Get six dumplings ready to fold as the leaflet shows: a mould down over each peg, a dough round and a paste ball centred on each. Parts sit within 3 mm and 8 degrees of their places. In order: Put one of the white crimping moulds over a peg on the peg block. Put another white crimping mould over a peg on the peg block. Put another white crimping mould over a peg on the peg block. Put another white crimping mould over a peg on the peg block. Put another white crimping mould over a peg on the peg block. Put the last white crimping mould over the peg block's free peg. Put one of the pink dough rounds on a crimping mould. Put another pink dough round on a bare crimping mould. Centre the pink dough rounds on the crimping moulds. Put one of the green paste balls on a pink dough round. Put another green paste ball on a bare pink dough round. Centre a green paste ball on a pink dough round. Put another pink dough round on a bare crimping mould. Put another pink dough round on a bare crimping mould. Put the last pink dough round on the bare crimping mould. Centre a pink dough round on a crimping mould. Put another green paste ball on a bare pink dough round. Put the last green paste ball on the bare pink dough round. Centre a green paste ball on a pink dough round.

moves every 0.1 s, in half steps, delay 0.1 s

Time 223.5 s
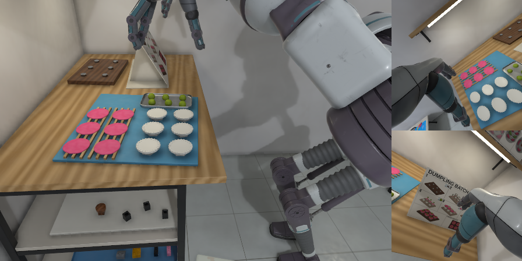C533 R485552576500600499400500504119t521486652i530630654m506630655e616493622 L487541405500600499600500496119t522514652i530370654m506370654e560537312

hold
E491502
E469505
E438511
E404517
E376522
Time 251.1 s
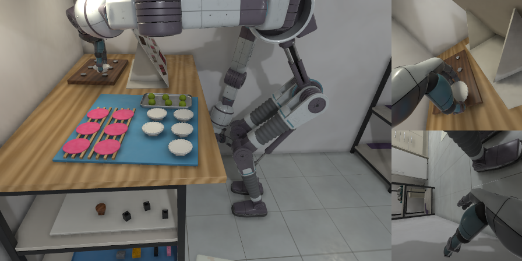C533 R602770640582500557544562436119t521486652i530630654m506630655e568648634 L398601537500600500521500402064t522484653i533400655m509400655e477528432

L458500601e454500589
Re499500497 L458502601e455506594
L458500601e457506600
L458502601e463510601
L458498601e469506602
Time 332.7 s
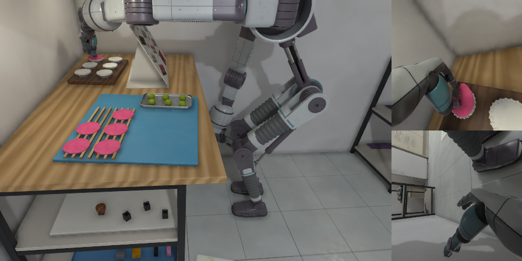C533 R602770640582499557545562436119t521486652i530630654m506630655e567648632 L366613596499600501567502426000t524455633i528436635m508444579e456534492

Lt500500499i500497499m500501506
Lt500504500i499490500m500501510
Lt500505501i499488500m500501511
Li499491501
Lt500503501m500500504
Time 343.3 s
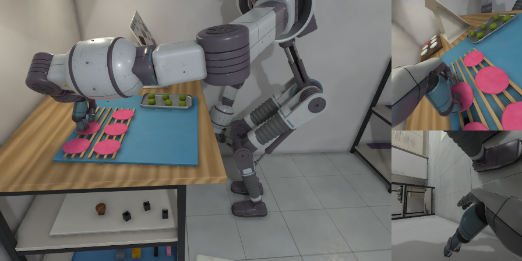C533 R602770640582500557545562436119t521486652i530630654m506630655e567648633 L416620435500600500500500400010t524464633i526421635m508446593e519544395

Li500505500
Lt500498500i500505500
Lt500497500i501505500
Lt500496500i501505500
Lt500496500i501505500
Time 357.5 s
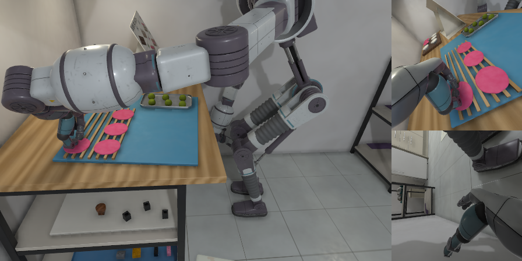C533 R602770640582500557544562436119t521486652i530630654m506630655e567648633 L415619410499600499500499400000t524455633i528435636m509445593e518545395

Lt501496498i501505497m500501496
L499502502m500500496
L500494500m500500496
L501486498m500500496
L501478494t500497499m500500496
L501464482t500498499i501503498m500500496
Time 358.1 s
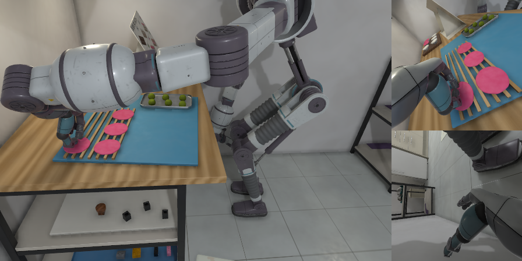C533 R602770640582499557545562436119t521486652i530630654m506630655e567648633 L415618410500600500500500400000t524455633i528436636m509445586e518544395

L499450474t500498500
L497432489501496498500m500500499
L492418521501492498500m500500501e503470495
L479426576500486500500m500500502e505472496
L465446630500482500500e491484504
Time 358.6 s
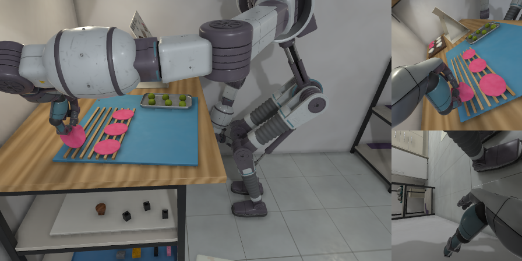C533 R602770640582499557545562436119t521486652i530630654m506630655e567648633 L415603408500600500503500400000t524455633i528435636m509445583e520540394

L452468668500482500500e475494516
Re501500505 L444478689502482501500t500498499e456496525
L444484698503480502500t500497499i500504498m500500499e443498534
L446488702504480500500e432502546
Re499500497 L447490700503480502500m500499497e424498556
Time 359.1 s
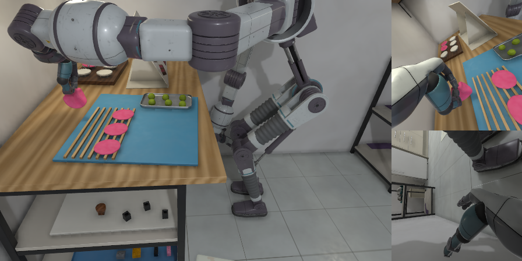C533 R602770640582499557545562436119t521486652i530630654m506630655e567648633 L402594451500600500520500402000t524455633i528435636m509445584e511537399

L445494697503480502500t500496498i501505497m500499497e422496564
L449500685503480502500m500500497e424494567
L454500668502482504500m500500497e427494571
Re500500500 L462500638501484503500e441494563
L468502611501488503500e452496555
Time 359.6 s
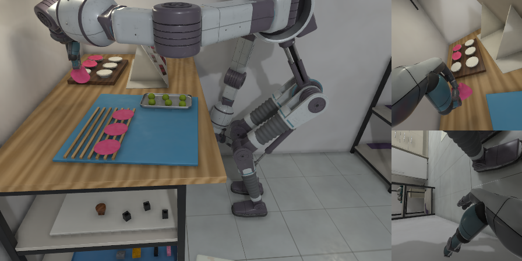C533 R602770640583499556545562436119t521486652i530630654m506630655e567648632 L388592501501600501537501407000t524455633i528436636m509445580e490535417

L467516597e455504557
L463524592502498504500e450512566
L461534584e456516565
L466538575e460518562
L469528570e466514559
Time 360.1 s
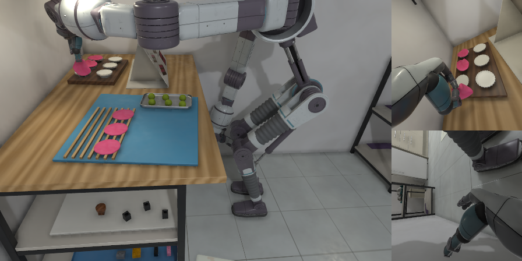C533 R602770640583499556544562436119t521486652i530630654m506630655e567648632 L378596527500600502542502409000t524455633i528436636m509445579e476536434

L471518566e469510558
L472524560e473512556
L475538552500500500500e476518553
L480548539
L487550527
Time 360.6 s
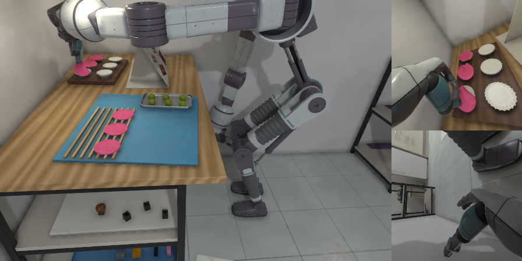C533 R602770640583500556544562436119t521486652i530630654m506630655e567648632 L371603542499600502542502409000t524455633i528436636m509445579e467540449

L495540513
L500526504t501497499i501504498
Lt500498499i500503498m500500503
Lm500501504
Li501503498m500501504
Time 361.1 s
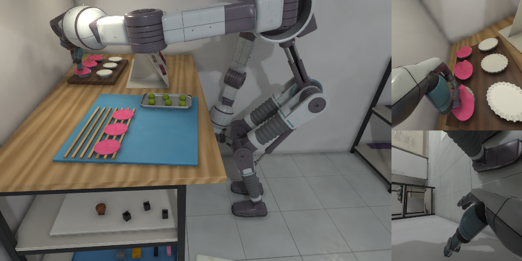C533 R602770640582499557545562436119t521486652i530630654m506630655e567648632 L369613547499600502542502409000t524455633i528436636m509445580e466545454

L500502500t500498500m500500503
Lm500500502
hold
L499500502m500500501
L498500503
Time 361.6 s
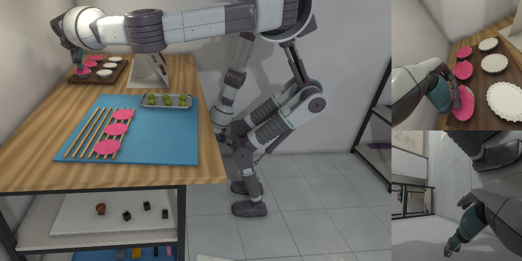C533 R602770640582499557545562436119t521486652i530630654m506630655e567648632 L369613547499600502542502409000t524455633i528435636m509445584e466545454

L497500505i500502499m500500501
Lt500501500i499496499m500500504
Lt500504500i499490499m500500507
Lt500505500i499489500m500500503
Lt500505500m500500503
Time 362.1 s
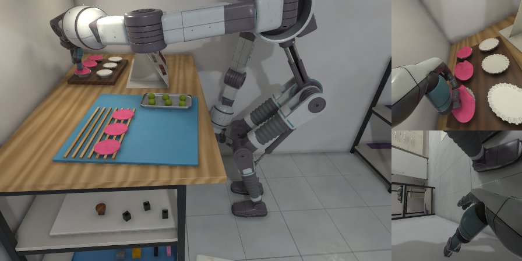C533 R602770640582499557545562436119t521486652i530630654m506630655e567648632 L369613548499600502542502409000t524457633i527429635m509446590e466545455

Lm500500502
Lt500503501
hold
L500498504
L496496511
L493490517t500499500
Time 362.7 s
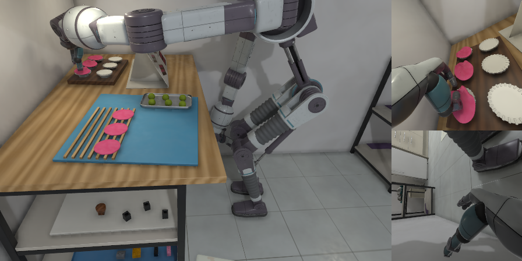C533 R602770640582499557545562436119t521486652i530630654m506630655e567648632 L369612548499600502542502409007t524462634i527424636m509446592e466545455

L493484517
L495480513t500498500
L497480505e498484503
L499470502e498478499
L499456502e498474499
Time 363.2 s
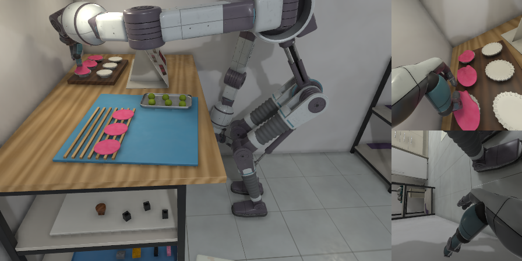C533 R602770640582499557545562436119t521486652i530630654m506630655e567648632 L367609552499600502542502409006t524461634i527424636m509446592e464543458

L498438508e499468502
L495424513e494462510
L494428518e494464515
L493442519
L492462518
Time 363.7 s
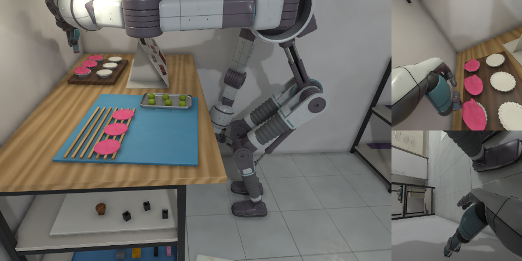C533 R602770640582499557545562436119t521486652i530630654m506630655e567648633 L366592554499600502542502409005t524460634i527424636m509446592e463535459

L491484516
L494498510
hold
hold
hold
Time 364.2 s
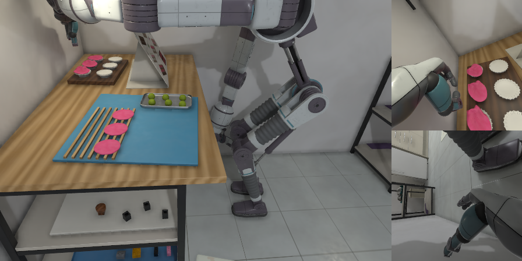C533 R602770640582499557545562436119t521486652i530630654m506630655e567648633 L364587558499600502542502409005t524460634i527424636m509446592e462532463

L503508515
L505518535
L509530556
L513536570e489508540
L518542582e489508547
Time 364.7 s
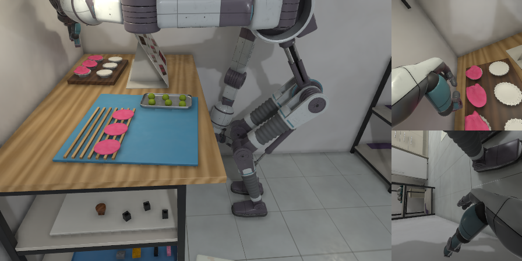C533 R602770640582499557544562436119t521486652i530630654m506630655e567648633 L365590562499600502542502409005t524460634i527424636m509446592e461534467

L518544589e490514554
L517550591e488522560
Re502500504 L516556585e491524560
L512556563
L508550535
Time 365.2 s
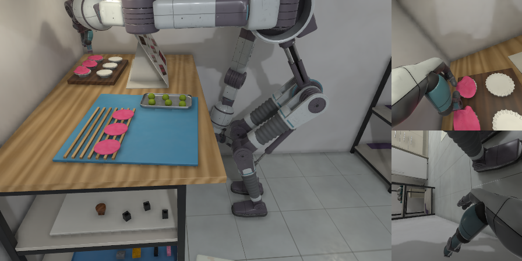C533 R602770640582500557544562436119t521486652i530630654m506630655e567648633 L369602585500600501542502409005t524460634i527424636m509446592e458539482

L503542511
L499528502
L498514499
L503512499
L505510499i499499500
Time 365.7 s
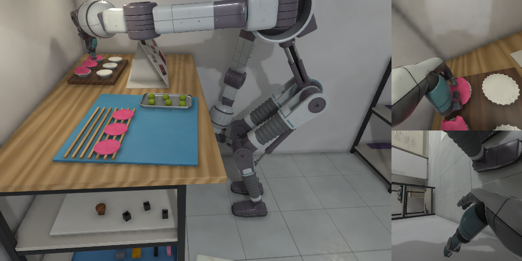C533 R602770640582499557545562436119t521486652i530630654m506630655e567648633 L370613591499600502542502409005t524460633i527424635m509446592e457544486

L505510499
L508508498t501501500
L511508497
hold
L504508500t501502501
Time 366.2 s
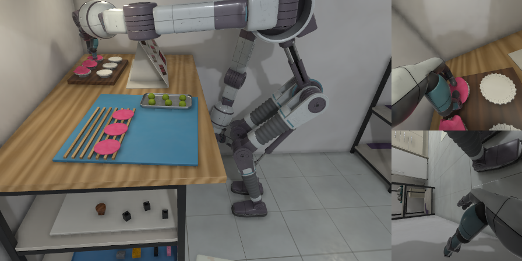C533 R602770640582499557545562436119t521486652i530630654m506630655e567648632 L372613591499600502542502409005t524459632i526423635m509446592e458544484

Li500500501
hold
L503506499
L503500499
L503490499t501502501
L502480501t500502501e499482497
L498474499t500500501e498478499
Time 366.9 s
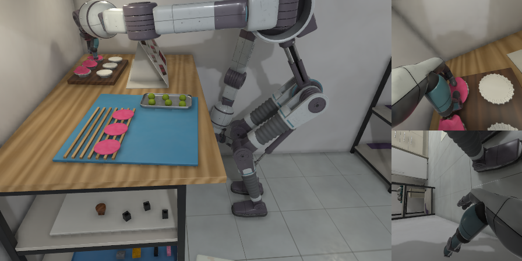C533 R602770640582499557545562436119t521486652i530630654m506630655e567648633 L372613591499600502542502409006t524460633i526423635m509446592e458544484

L483468490t499499500
L467468477
L467480449
L480494422
L505502404e517498415
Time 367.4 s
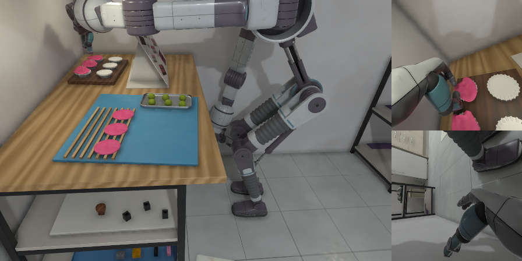C533 R602770640582500557545562436119t521486652i530630654m506630655e567648632 L367605586499600502542502409006t524461634i526423636m509446592e458540483

L527506405e519492403
L531520430
L520538461
L508536486
L500528496
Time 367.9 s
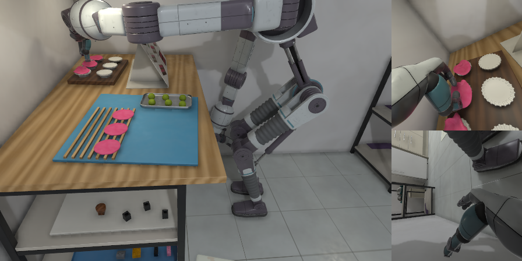C533 R602770640582500557545562436119t521486652i530630654m506630655e568648633 L372609566499600502542503409006t524461634i526423636m509446592e462542463

L498516499
L500512500
L501510503
L499508506
L498508508
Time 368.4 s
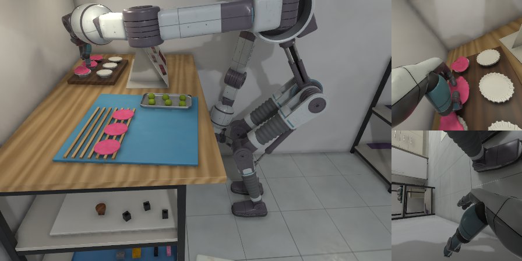C533 R602770640582500557544562436119t521486652i530630654m506630655e567648633 L372613565499600502542502409005t524460633i526423635m509446592e462544463

L499508509t501500500
L499508506
L500508504
hold
hold
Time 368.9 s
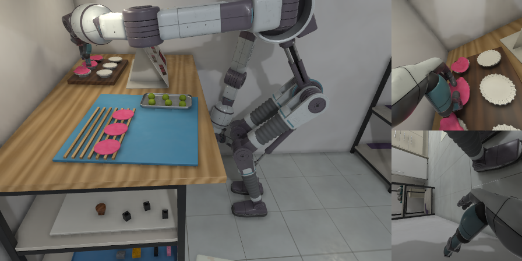C533 R602770640582500557544562436119t521486652i530630654m506630655e567648633 L372613566499600502542502409005t524461633i527424635m509446592e462544465

L501500503
L501490503t500499501i499498501
L501482503
L499476497
L500470484i500501500e503478488
L498468467
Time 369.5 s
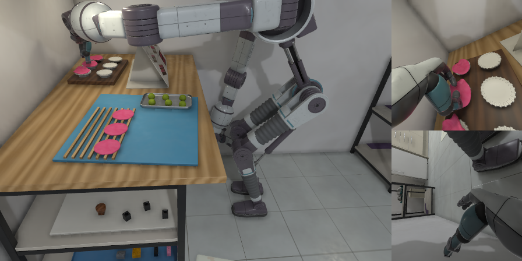C533 R602770640582499557545562436119t521486652i530630654m506630655e568648633 L372610567499600502542502409005t524460634i526422636m509446592e462543464

L495476440t500501500
L494494418
L493502408e520502445
L493508415e523502448
L495522440
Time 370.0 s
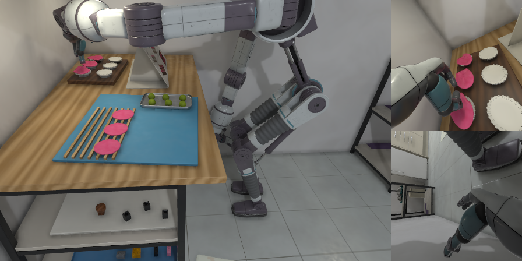C533 R602770640582499557545562436119t521486652i530630654m506630655e567648632 L371605550499600502542502409006t524460634i526423636m509446592e466541453

L498538467
L498536487
L499524497
L499514502
L500512500
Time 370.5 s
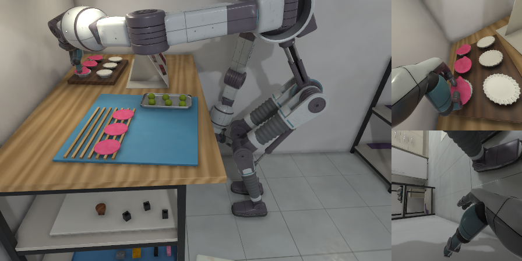C533 R602770640582499557545562436119t521486652i530630654m506630655e567648633 L370612541499600502542502409006t524461634i526423636m509446592e468545449

L504510500
L507508500
L510508499i500499500
L512508500
L513508501
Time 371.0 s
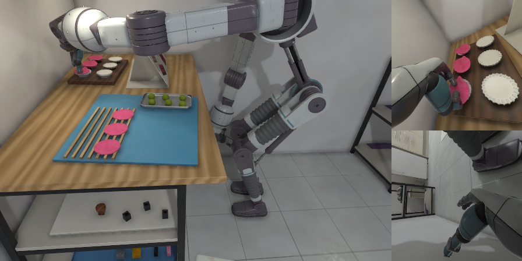C533 R602770640582499557545562436119t521486652i530630654m506630655e567648633 L371613541499600502542502409005t524460633i526423635m509446592e469545448

L512508500t500501500
L509508501
hold
Lt501501501
hold
